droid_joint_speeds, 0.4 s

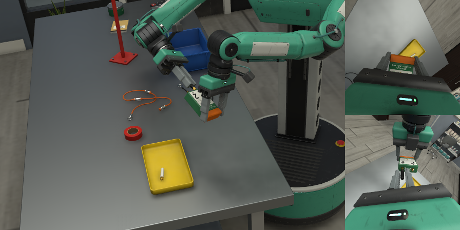R joints 56 39 -39 91 -91 60 -64, 729 -159 235, 43 77 -47, 84 -15 52, 15. L joints 79 -8 -49 44 -135 92 110, 798 -64 186, 26 -12 -96, 90 -33 29, 65. Torso joints 608. Camera 1951 413 1077, -72 -38 -58, -40 91 -11

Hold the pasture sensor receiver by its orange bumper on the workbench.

[-0.02, -0.02, 0.03, -0.01, 0.00, 0.02, 2.05, 0.86, 0.00, 0.00, 0.00, 0.00, 0.00, 0.00, 0.00, 0.50, 0.000]
